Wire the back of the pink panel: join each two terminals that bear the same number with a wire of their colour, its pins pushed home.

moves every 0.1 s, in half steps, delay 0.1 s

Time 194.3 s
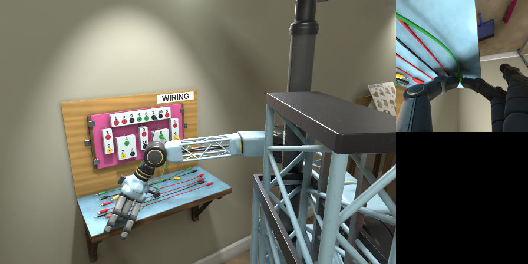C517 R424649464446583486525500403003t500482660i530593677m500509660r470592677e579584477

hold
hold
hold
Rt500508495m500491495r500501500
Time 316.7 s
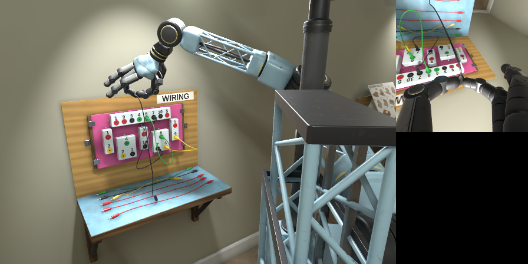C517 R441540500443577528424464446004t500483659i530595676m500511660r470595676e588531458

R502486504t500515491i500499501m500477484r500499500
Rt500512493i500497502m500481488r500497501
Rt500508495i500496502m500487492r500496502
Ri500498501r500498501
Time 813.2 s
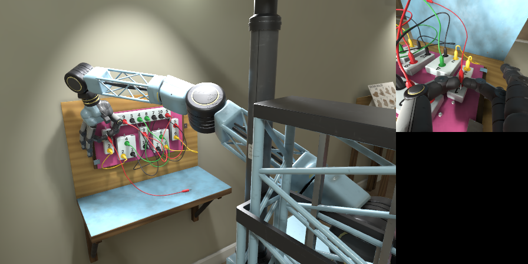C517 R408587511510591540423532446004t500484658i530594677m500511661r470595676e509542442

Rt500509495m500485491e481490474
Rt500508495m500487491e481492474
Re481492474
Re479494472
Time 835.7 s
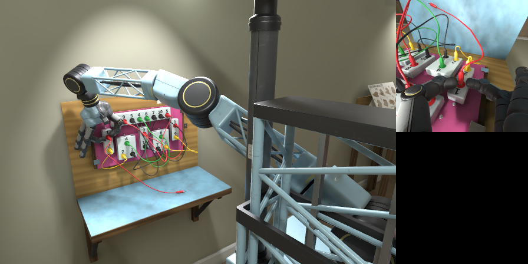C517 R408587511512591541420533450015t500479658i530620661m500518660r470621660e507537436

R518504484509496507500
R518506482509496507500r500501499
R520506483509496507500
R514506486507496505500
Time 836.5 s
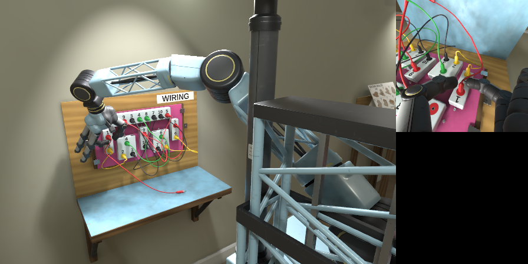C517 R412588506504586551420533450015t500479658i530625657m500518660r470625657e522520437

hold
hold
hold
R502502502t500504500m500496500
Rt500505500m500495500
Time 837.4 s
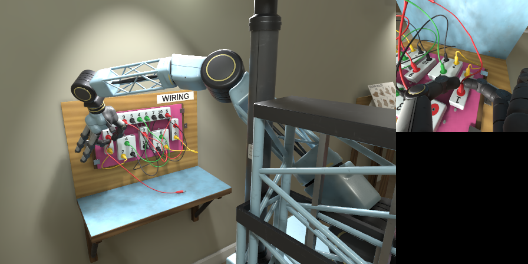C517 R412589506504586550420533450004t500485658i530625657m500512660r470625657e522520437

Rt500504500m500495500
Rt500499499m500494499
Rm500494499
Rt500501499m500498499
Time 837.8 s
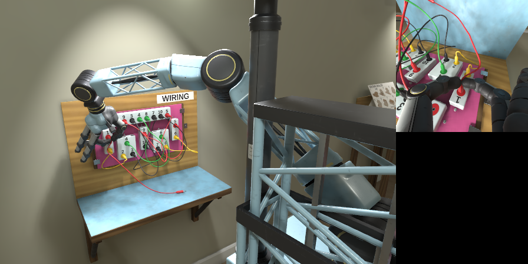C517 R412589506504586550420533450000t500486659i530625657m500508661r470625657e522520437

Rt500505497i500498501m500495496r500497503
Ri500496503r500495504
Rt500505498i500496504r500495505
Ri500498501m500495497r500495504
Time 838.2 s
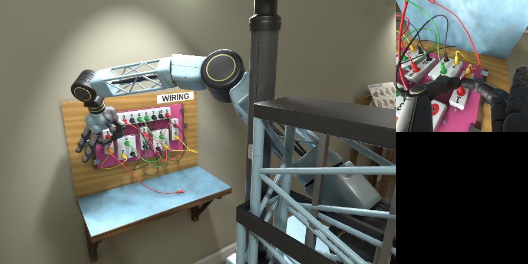C517 R413589506504586550420533450000t500486658i530618662m500508660r470621660e522520437

R500502502t500505498i500499500m500494497r500493505
R499502506t500505497i500497502m500493496r500493505
R497502508t500506497i500492506m500492495r500493505
R495504513m500491495r500493505
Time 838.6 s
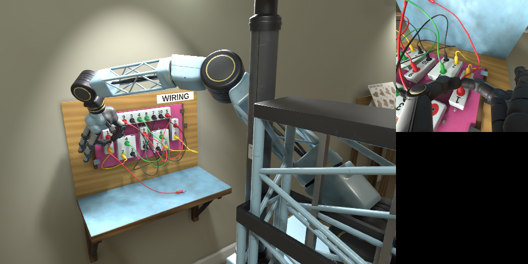C517 R412589506504586550420533450000t500487658i530616664m500508660r470614666e522521437

R496504517i500494504
R496506519t500504498i500498501m500494497r500498501
R496506519i500502499m500495498r500503498
R494508521i500505497r500505496
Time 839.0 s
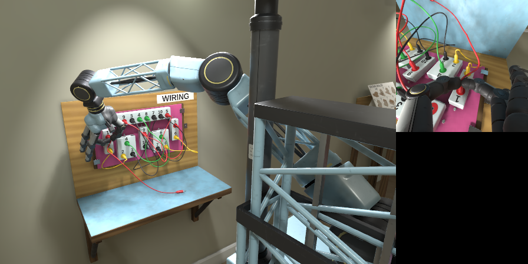C517 R411589507504586550420532450000t500487658i530609669m500508660r470608669e520522437

Ri500505496r500506496
Ri500504497m500495498
hold
Rt500505498i500500499m500493497
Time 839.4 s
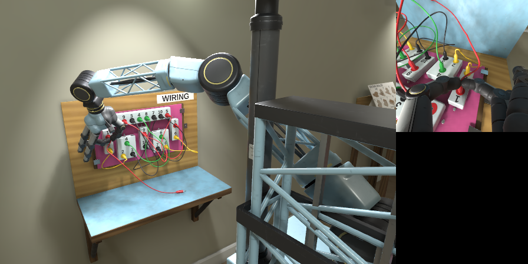C517 R411589507504586551420533450000t500486657i530616664m500508659r470615665e520522437

Rt500506498i500498501r500499501
R494504519
R490500517i500498502m500491496r500497502
R488502516t500507497m500490496r500498501
R486508516
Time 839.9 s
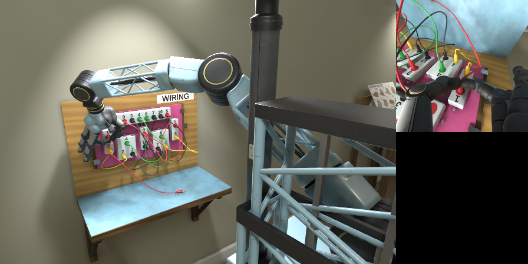C517 R411589507504586550420533450000t500486657i530614665m500508659r470614666e520523437

R490512517t500508497i500497502m500489495r500498501
R494514521t500509496m500489494r500497502
R501514524
R505510526t500510496i500497502m500488494r500497502
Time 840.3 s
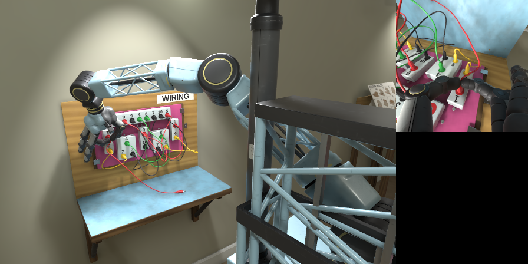C517 R411589507503586551420532450000t500486657i530611668m500507659r470611667e520523437

R505506526
R505500526t500510496i500497502m500486493r500497502
R501498524
R496496521t500510495i500497501m500484492r500497502
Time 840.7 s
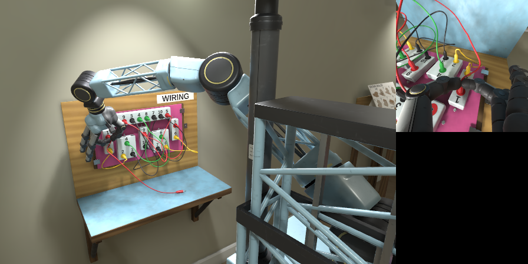C517 R411589508503586551420532450000t500487656i530608669m500508658r470608669e521522437

R496498517
R497504512t500511494i500497502m500482490r500497502
R497506510
Rt500512494i500497502m500481490r500497501
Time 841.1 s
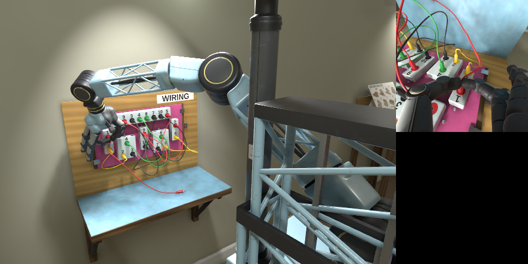C517 R411589508503586551420533450000t500488657i530605671m500508658r470605671e520522437

hold
R499506512t500513493i500498501m500480488r500497501
Ri500497501r500498501
Rt500510494i500501499m500484490r500501500
R501506510t500500498i500511493m500497496r500512493
R503504506t500490502i500520487m500511501r500519487
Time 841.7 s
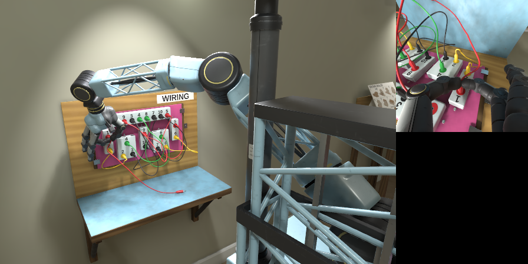C517 R411589508503586551420533450000t500488657i530601673m500507659r470601673e520522437

R504500502t500487503i500519487m500515502r500518487
R511492489t500487503i500513490m500516503r500513490e497498494
R519480474t500493500i500507494m500509501e507484491
R530468462500500502500t500498499m500503500r500504497
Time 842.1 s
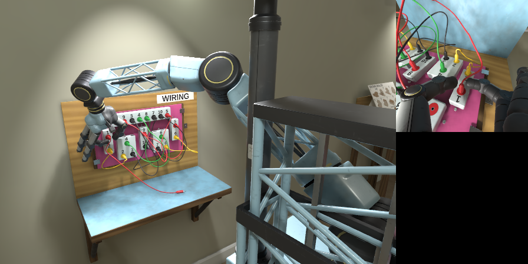C517 R412589507504586550420533450020t500477659i530621660m500520660r470621660e521521437

R538462451499500506500
R551468439497498512500m500499500
R562478432498498518500
R568492425497498525500
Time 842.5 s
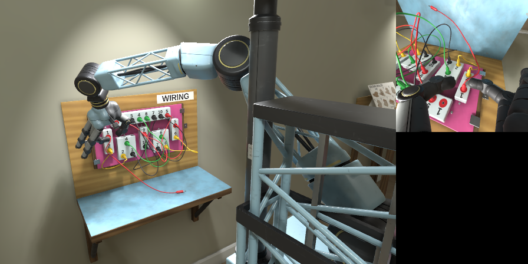C517 R419582497500586550419529450025t500475658i530625657m500523660r470625657e532509434

R565502420495498529500
R567512421496498531500e592428449
R569520423495502529500
R570530429495506525500
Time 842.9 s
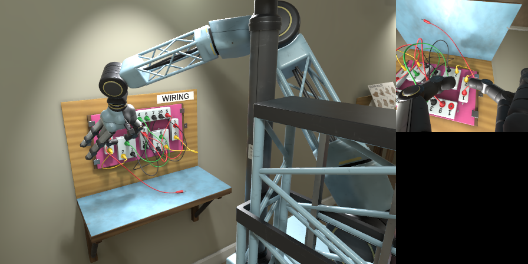C517 R431581482483585550415513448024t500475658i530625657m500523660r470625657e554491424

R567542440494512521500
R567556454496520515500
R568568464495526511500
R567574468495528507500e489492479
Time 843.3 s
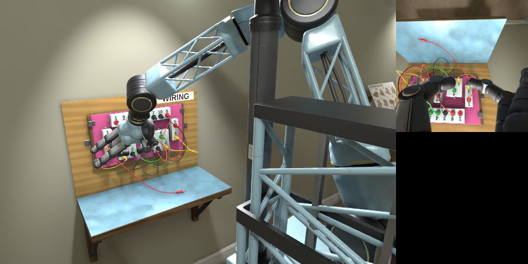C517 R444589469474582551410498456024t500475658i530625657m500523660r470625657e565481410

R569576472497530504500e490500499
R568576480497532504500e488508514
R567576490497532506500e482510516
R567570506499534506500e476512517
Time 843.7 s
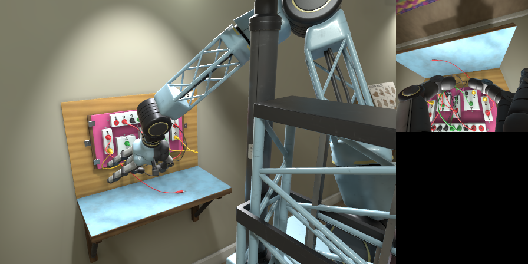C517 R458604463480582553403493475024t500475658i530625657m500523660r470625657e565480408

R567568522498536504500e470516520
R567566536498538504500e464520522
R568566544500540504500e465524530
R566564548500540504500e466528538
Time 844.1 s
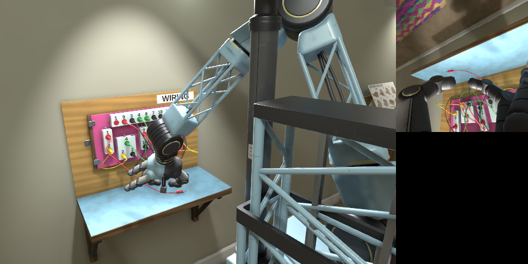C517 R472618467491582556401489500024t500475658i530625657m500523660r470625657e562482411

R564564549500540502500
R563562551500540504500
R556558550500540504500
R547550553500538502500
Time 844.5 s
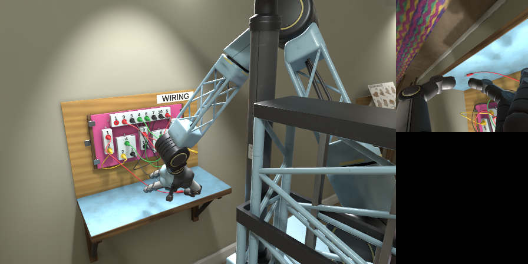C517 R485631476505582557405486528024t500475658i530625657m500523660r470625657e557487419

R531540555500538502500
R515532555500540502500
R501522556502540500500
R489516560502538498500
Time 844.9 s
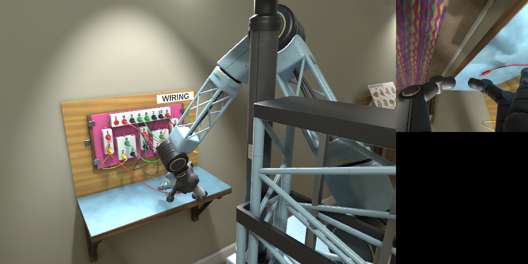C517 R492639487519582554417484553024t500475658i530625657m500523660r470625657e553495429

R479512563500534500500
R477510563500526500500
R475510559500518500500
R475508547502512500500
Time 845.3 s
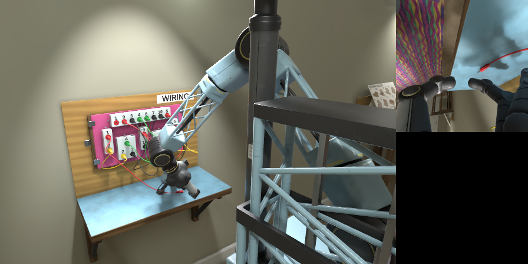C517 R489642499532582547432485572024t500475658i530625657m500523660r470625657e546505438

R480506535
R488502520502502502500
hold
hold
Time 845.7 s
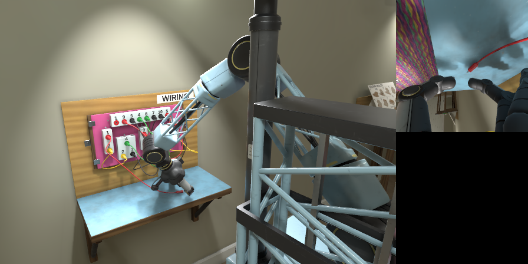C517 R485643507535582546437485576024t500475658i530625657m500523660r470625657e543510442

R502502500
hold
hold
R499504506498506498500m500499500
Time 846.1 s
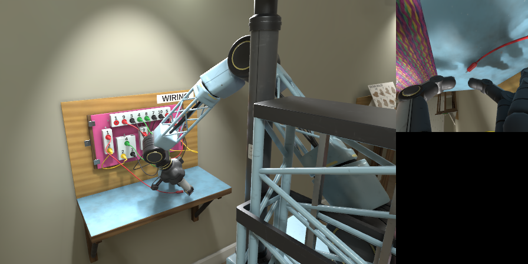C517 R485643507535582546437484576024t500475658i530625657m500523660r470625657e543510442

R493508513496512497500t500503499i500497503m500495498r500497503
R487514524494520497500t500501500i500500501m500499500r500499500
R483516530493526495500t500504499i500496503m500495498r500497502e464558533
R483522530493524495500t500500501i500501499m500501501r500501499
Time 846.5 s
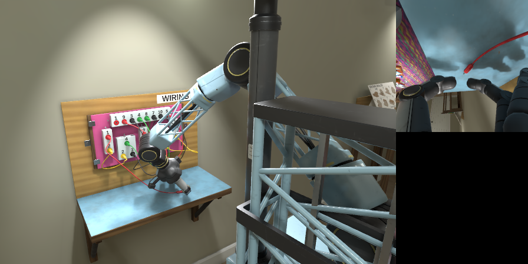C517 R483644510540582540444488582020t500476657i530624658m500520659r470622659e540515445

R487528524496518497500r500503497
R493526513i500503497r500503497
R497524506500502500500t500499500i500504496r500505496
R500520502i500504496r500503497
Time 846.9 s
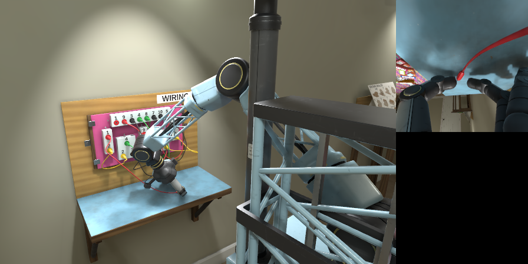C517 R480649514546582532454491588020t500477658i530621660m500521660r470619662e535525451

R502514500i500505496r500503497
R504508500i500503498r500505496
R502508502i500503498m500501500r500505496
Ri500503497r500508493
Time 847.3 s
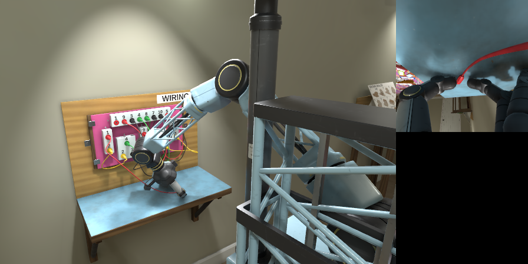C517 R480651514546582533453491588020t500477657i530625657m500521660r470619662e534526451

Rr500504496
Rt500501501i500500499m500498500
Rt500505500i500499501m500495500
hold
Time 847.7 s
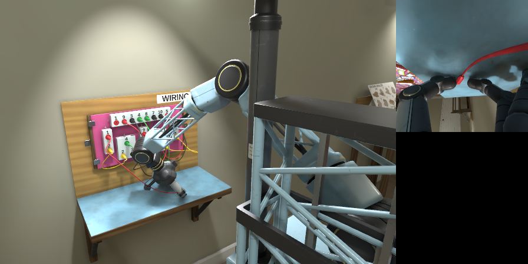C517 R480651514546582532453492588020t500477657i530626656m500521660r470624657e534527452

Ri500499501m500495500
Rt500503501m500495500
Rm500495500
Rt500503501m500495500
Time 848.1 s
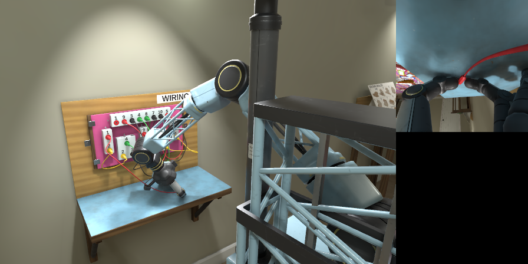C517 R480651514546582533453491588010t500481657i530625656m500514660r470625657e534527452

Rt500503500m500495500
Rt500504500m500495500
Rt500504497i500497503m500492495r500497503
Rt500510494i500494505m500484489r500493506
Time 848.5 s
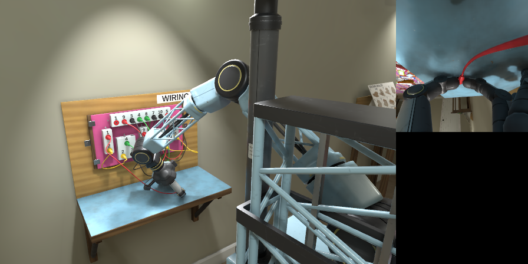C517 R480651514546582533453491588005t500483658i530625656m500511661r470625657e534526452

Rt500514491i500493506m500477483r500493506
Ri500493506m500478484r500492506
Rt500516491i500492506m500476484r500492506
Rr500492506
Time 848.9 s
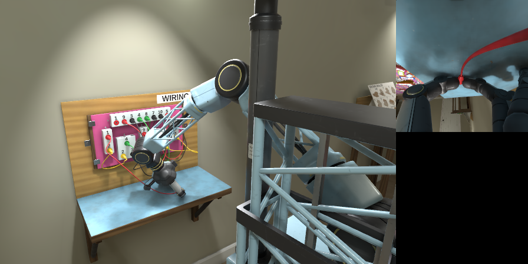C517 R480651514546583533453491588004t500483658i530622659m500511660r470616664e534526451

Ri500492506r500492505
Ri500492506r500492505
Rt500516490r500492505
Rr500492505
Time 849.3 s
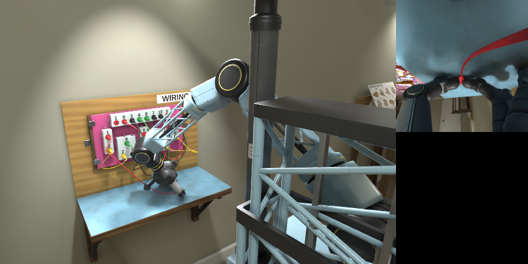C517 R480651514545583534453490588004t500483658i530620660m500511660r470606670e534526451

R504504500i500492506r500492504
R506498499
R507486495
R509474489i500492506r500497501
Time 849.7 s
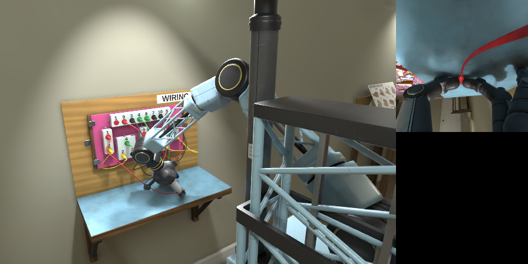C517 R480650514546583534453490588004t500483658i530617663m500511660r470598675e535526451

R511466473i500492505r500497501
R515464460t500513492i500492505m500480487r500496502
R517472458t500509495i500492505m500485491r500495502
R512480468t500508495i500492505m500487492r500497501
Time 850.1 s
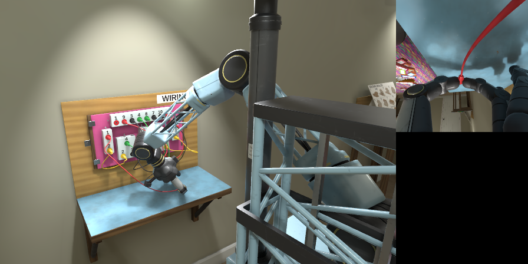C517 R482643508546582533453491588004t500483658i530607669m500511660r470594677e537520448

R506492483t500508496i500492505m500488493r500499500
Ri500491504r500502499
Ri500493503
R502502502
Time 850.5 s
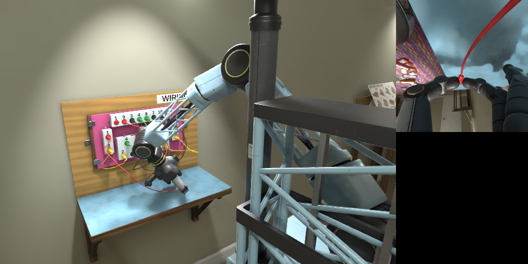C517 R483641505546582533453491588004t500483658i530597675m500511660r470592677e538516445

hold
R502502500
R503502492500498500500
R504500479500494502500
R505498461502486502500
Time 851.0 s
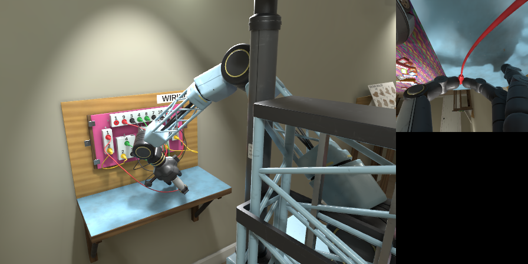C517 R483642504546582533452491588004t500483658i530595676m500511660r470593677e538516445

R508496447502480502500e508464469
R508494437502476502500e512460462
R508492435502476504500t500508495m500487492r500501500e511458458
R500492434502472504500m500488493
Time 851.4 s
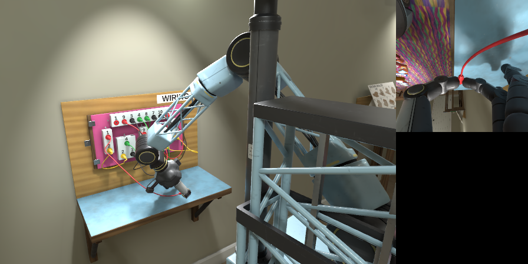C517 R484640493540582541441489580004t500483658i530595676m500511660r470593677e541509440

R492490436502468504500t500509494m500486491
R487488443502466504500t500511493m500483489
R481486446502466504500t500512492m500481488
R482486450502468504500t500514491m500479486
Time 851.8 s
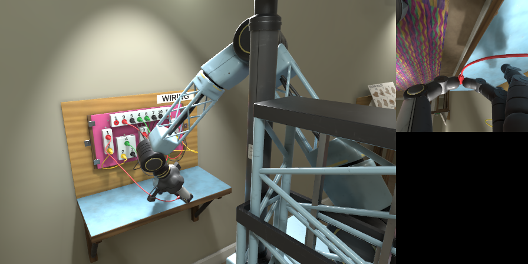C517 R482638481527582551424485564004t500483658i530595676m500511660r470594676e544500431

R483488456502470504500t500515490m500477484
R488490465500476502500t500516489m500476483
R491494479500484502500
R497500490t500515491m500478485
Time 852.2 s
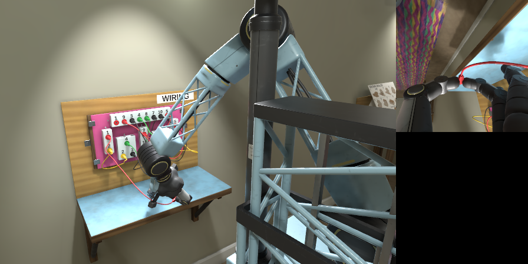C517 R478635472515582556414483548004t500483658i530595676m500511660r470594676e547494424

Rt500511493i500497501m500482489r500497501
Rt500508495i500496502m500488493r500496501
Ri500498501r500498501
R502500502r500501500
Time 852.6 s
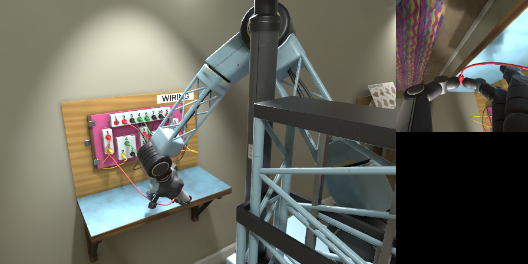C517 R478635471514582556413483547004t500483658i530592677m500511661r470591677e547493423

R496496498500498500500i500502499
R487490493500496500500
R474480487500492500500r500501499
R461470480500490500500
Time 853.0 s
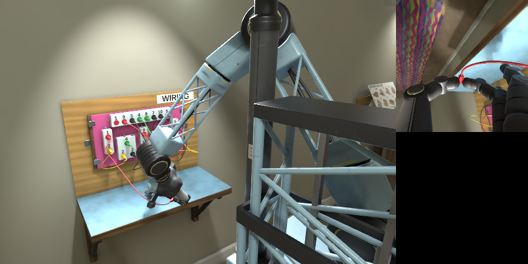C517 R476634471513582556412483545004t500483658i530593677m500511661r470593677e547493422

R447460476500486500500
R438452471500482500500
R439448475500476498500
R439444479500470496500i500501500m500487493r500501500
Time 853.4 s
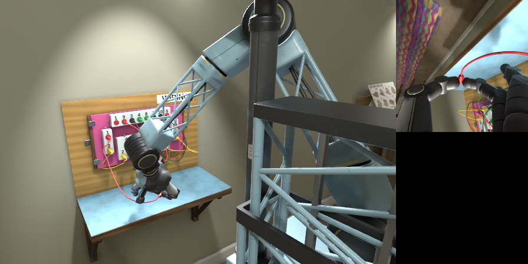C517 R464625465507582558408483535004t500483658i530594676m500511661r470594676e547491419

R444444487499468492500
R449444492499464492500t500510494m500485491e506496497
R454446500499464490500t500512493m500482489
R458448505499464488500t500513492m500480487
